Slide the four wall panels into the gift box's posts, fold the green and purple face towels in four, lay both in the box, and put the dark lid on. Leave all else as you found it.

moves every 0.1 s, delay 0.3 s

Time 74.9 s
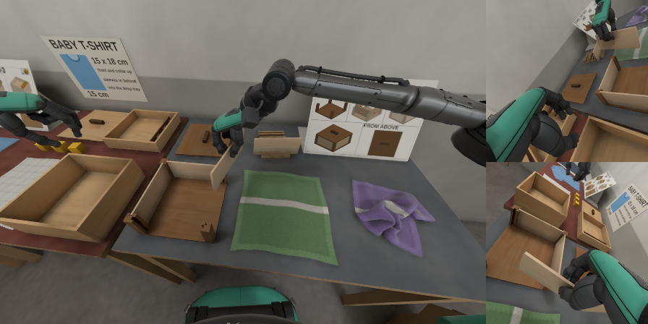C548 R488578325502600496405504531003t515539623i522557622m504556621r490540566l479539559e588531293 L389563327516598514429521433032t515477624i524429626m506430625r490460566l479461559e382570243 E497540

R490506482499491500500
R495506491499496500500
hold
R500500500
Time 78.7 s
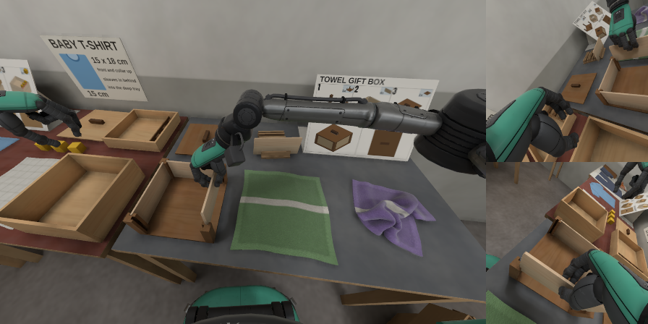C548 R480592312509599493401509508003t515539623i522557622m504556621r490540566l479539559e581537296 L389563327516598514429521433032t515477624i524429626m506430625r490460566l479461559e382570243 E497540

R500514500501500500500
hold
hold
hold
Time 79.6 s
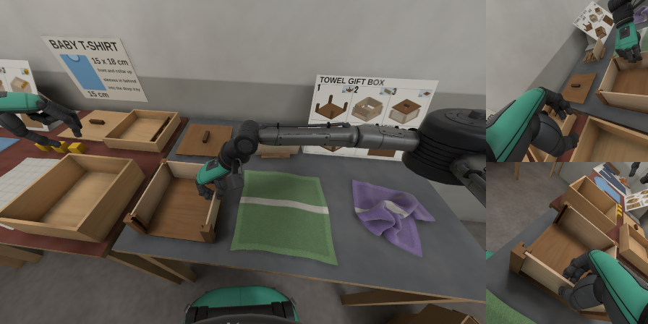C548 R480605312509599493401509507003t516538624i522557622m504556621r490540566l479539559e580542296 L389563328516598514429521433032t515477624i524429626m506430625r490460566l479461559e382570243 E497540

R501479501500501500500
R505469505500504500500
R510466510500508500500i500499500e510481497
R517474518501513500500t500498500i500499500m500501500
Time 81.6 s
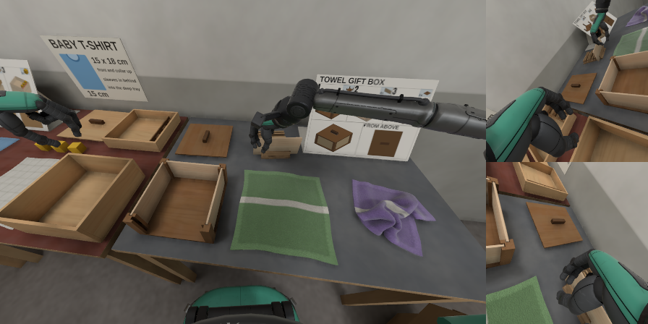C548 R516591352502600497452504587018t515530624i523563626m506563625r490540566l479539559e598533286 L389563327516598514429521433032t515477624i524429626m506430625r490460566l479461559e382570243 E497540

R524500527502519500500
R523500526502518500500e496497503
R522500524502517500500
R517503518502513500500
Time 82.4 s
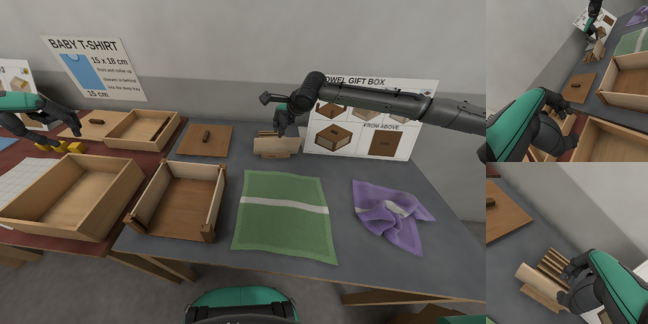C548 R534592370500600500496500600018t515530624i523563626m506563625r490540566l479539559e596533287 L389563327516598514429521433032t515477624i524429626m506430625r490460566l479461559e382570243 E497540

hold
hold
R500506500
R500514500500501500500
R500519500
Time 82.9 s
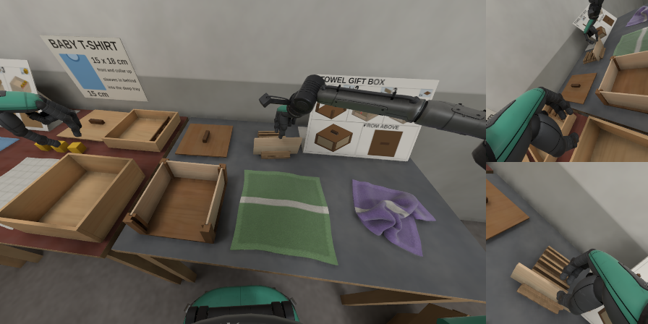C548 R534593371500600500497500600018t515530624i523563626m506563625r490540566l479539559e596534288 L389563327516598514429521433032t515477624i524429626m506430625r490460566l479461559e382570243 E497540

R500519500
R500518500
R500516500
R500510499
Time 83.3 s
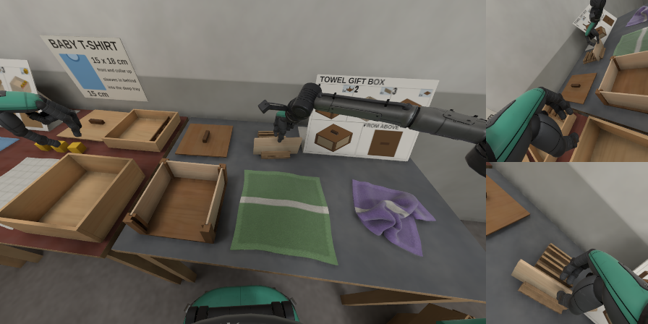C548 R534600371500600500498500600018t515530624i523563626m506563625r490540566l479539559e596536288 L389563327516598514429521433032t515477624i524429626m506430625r490460566l479461559e382570243 E497540

hold
hold
hold
Rt500506500i498495499m499495498
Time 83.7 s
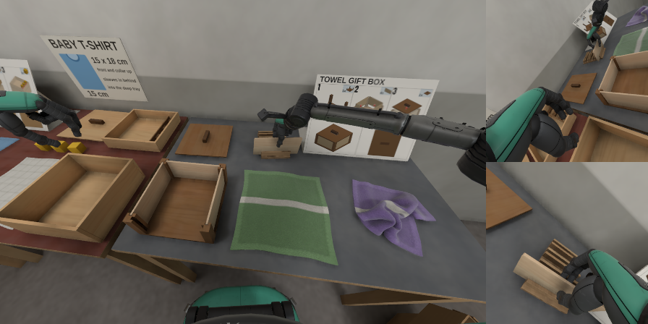C548 R534604371500600500497500600018t515530624i523563626m506563625r490540566l479539559e595538288 L389563327516598514429521433032t515477624i524429626m506430625r490460566l479461559e382570243 E497540

Rt500507499
Rt500507499i499495499m499495498
Rt501508498i499495498m499495497
Rt501508498i500495498m499495497
Rt501508498i499495498m499495497
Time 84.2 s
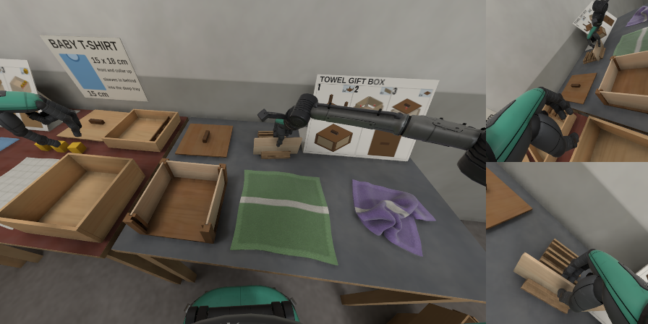C548 R534604371500600500497500600009t515536624i522559625m505559623r490540566l479539559e595538288 L389563327516598514429521433032t515477624i524429626m506430625r490460566l479461559e382570243 E497540

Rt501508498i500495498
Rt501509497m500495497
hold
hold
R500489500
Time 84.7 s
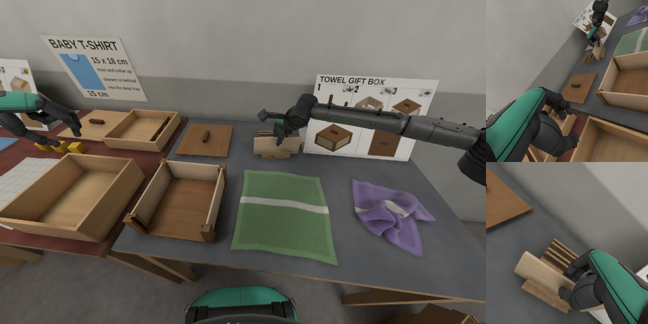C548 R534604371500600500497500600003t516539623i521557624m504557622r490540566l479539559e595538288 L389563327516598514429521433032t515477624i524429626m506430625r490460566l479461559e382570243 E497540

R499477499e502488499
R496464496e502483499
R492457491e503482498
R485454485e501481499
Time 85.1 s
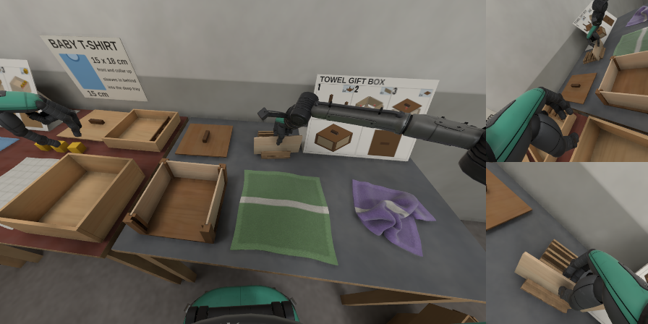C548 R534600371500600500498500600003t516539623i522556624m504556621r490540566l479539559e596537288 L389563327516598514429521433032t515477624i524429626m506430625r490460566l479461559e382570243 E497540

R479456479
R471468471
R465482464499501500500
R462494461
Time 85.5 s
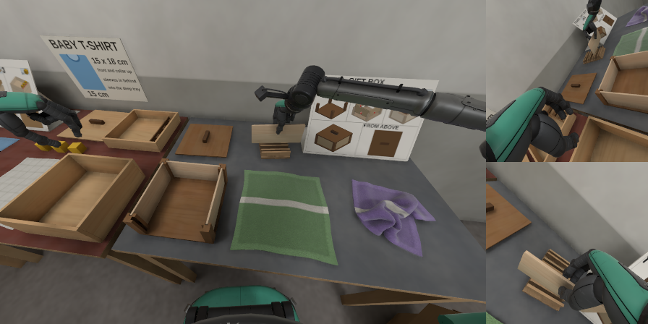C548 R529583366500600500498500600003t516539623i522557624m504556621r490540566l479539559e596529288 L389563327516598514429521433032t515477624i524429626m506430625r490460566l479461559e382570243 E497540

R460498460499501501500
R460500460499502501500e481495511
R460500460e478494512
R461500460499501500500e474496513
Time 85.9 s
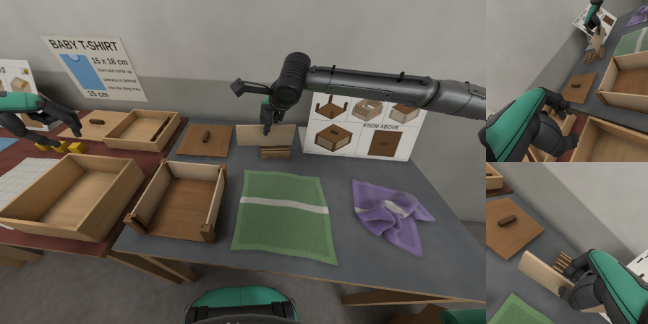C548 R516578353500600500499500600003t516539623i522557624m504556621r490540566l479539559e594527289 L389563327516598514429521433032t515477624i524429626m506430625r490460566l479461559e382570243 E497540

R461500460499501501500e471498513
R460500460499501501500e468497513
R460500460499501501500e465496512
R461500460
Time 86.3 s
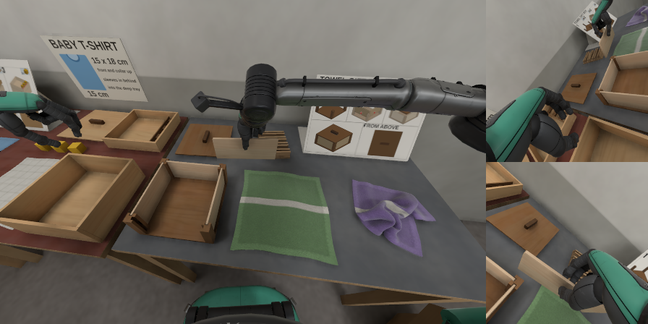C548 R499578336499600499501501600003t516539623i522557624m504556621r490540566l479539559e585526294 L389563327515598514429521433032t515477624i524429626m506430625r490460566l479461559e382570243 E497540

R461500460499502500500
R461500460
R460500460499501501500
R460500460499501501500e453500502
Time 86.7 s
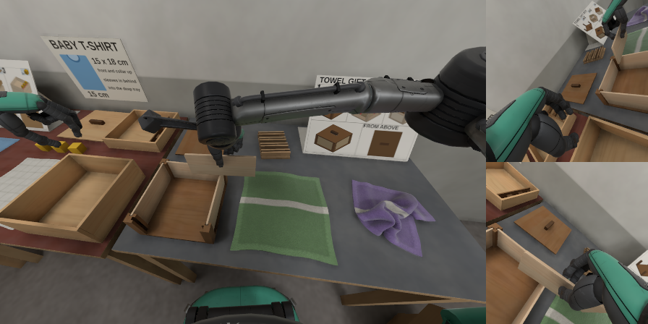C548 R481579318497600498503502600003t516539623i522557624m504556621r490540566l479539559e566525300 L389563328515598514429521433032t515477624i524429626m506430625r490460566l479461559e382570243 E497540

R461500460499501501500e450498498
R462499462500501501500
R464500464500501501500
R473503472
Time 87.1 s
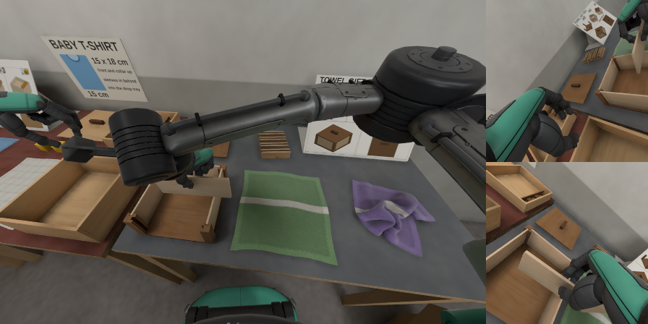C548 R466579304497600498505503600003t516539623i522557624m504556621r490540566l479539559e552525301 L389563328515598514429521433032t515477624i524429626m506430625r490460566l479461559e382570243 E497540

R483507481499501501500
R492506492
hold
hold
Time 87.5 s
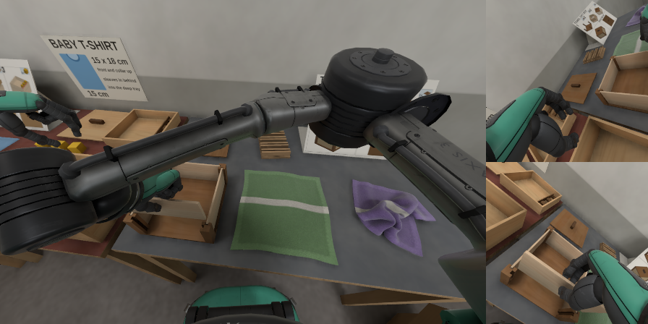C548 R454579291496600498506503600003t516539623i522557624m504556621r490540566l479539559e534525299 L389563327516598514429521433032t515477624i524429626m506430625r490460566l479461559e382570244 E497540

hold
R500503500499500500500
R501507500498500500500
R501506501498500501500
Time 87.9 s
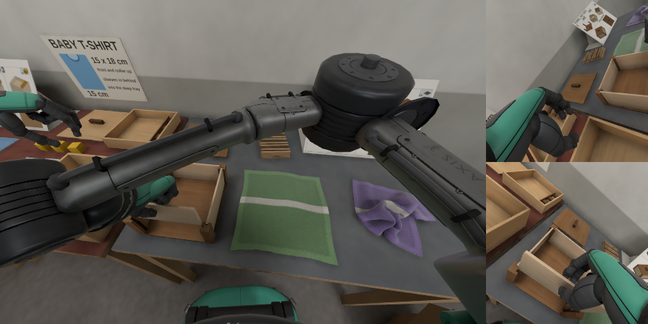C548 R452580290495600497507503600003t516539623i522557624m504556621r490540566l479539559e531526298 L389563327516598514429521433032t515477624i524429626m506430625r490460566l479461559e382570243 E497540

hold
hold
hold
R501501499
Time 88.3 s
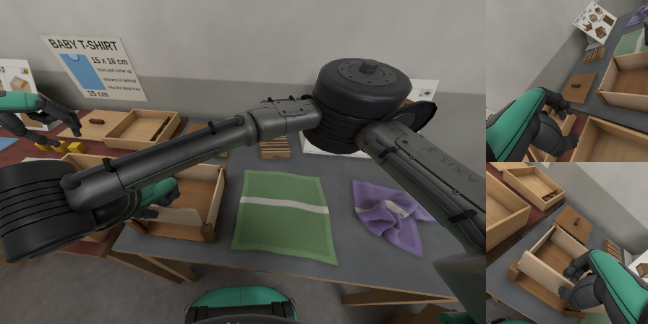C548 R452583290494600495507506600003t516539623i522557624m504556621r490540566l479539559e532528298 L389563327516598514429521433032t515477624i524429626m506430625r490460566l479461559e382570243 E497540

R501503499
R501506499
R500508499
R500509499
R500508500
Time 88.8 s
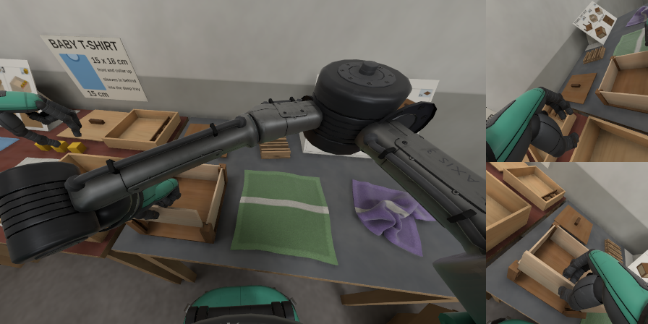C548 R452584290494600495507506600003t516539623i522557624m504556621r490540566l479539559e532528298 L389563327516598514429521433032t515477624i524429626m506430625r490460566l479461559e382570243 E497540

hold
hold
hold
R501510499501499501500e502509501
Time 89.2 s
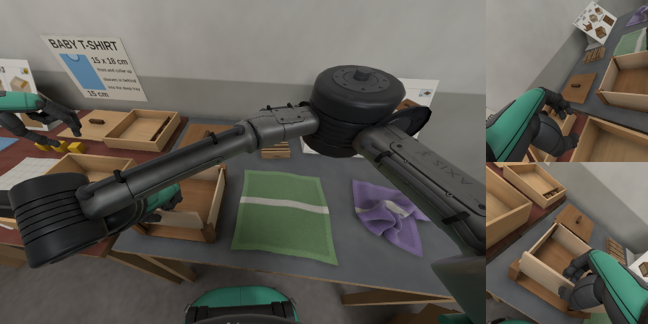C548 R452587290494600495506506600003t516539623i522557624m504556621r490540566l479539559e532530298 L389563327516598514429521433032t515477624i524429626m506430625r490460566l479461559e382570243 E497540

R501521499501499502500e503522501
R501532500e503536500
R500536501e503542498
R500534500e503540496
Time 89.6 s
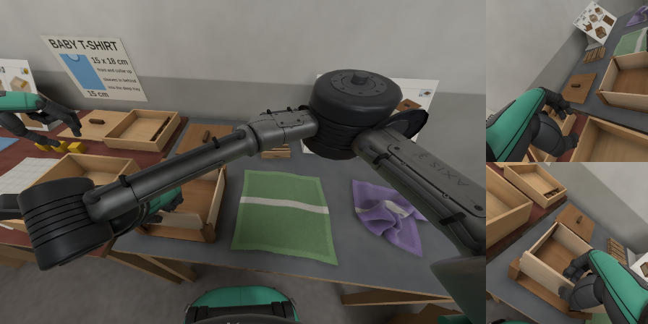C548 R452591289493600495505505600003t516539623i522557624m504556621r490540566l479539559e533534299 L389563327516598514429521433032t515477624i524429626m506430625r490460566l479461559e382570244 E497540

R500525499e503531495
R500513500e502517497
R500505500
hold
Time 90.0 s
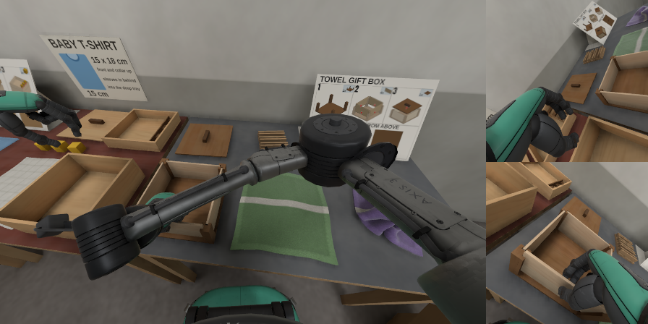C548 R452603289493600495505505600003t516539623i522557624m504556621r490540566l479539559e533546298 L389563327516598514429521433032t515477624i524429626m506430625r490460566l479461559e382570243 E497540

hold
Rt500507498i500497499m500497499e501504499
Rt500502500i500499500m500499500
R500499500t500499500i500501500m500501500e502509498
R500498500t500499500i500501500e502509498
